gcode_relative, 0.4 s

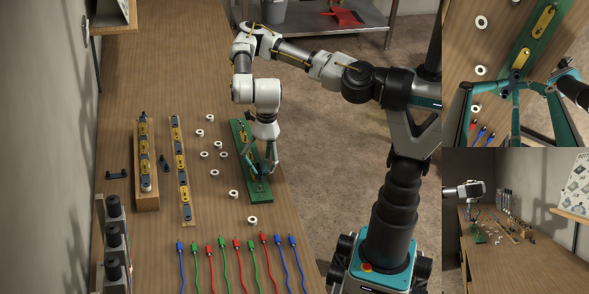R 307 -421 71, 0 0 -100, -51 86 0, 9, tips 0 -23 199, 5 3 199, -4 3 199. Base. Camera 1574 -45 1185, -73 -30 -61, -38 93 0

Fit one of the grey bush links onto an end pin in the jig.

G91 G1 X1.1 Y-1.2 Z-5.9 A0.1 B0.1 C1.3 S13.2
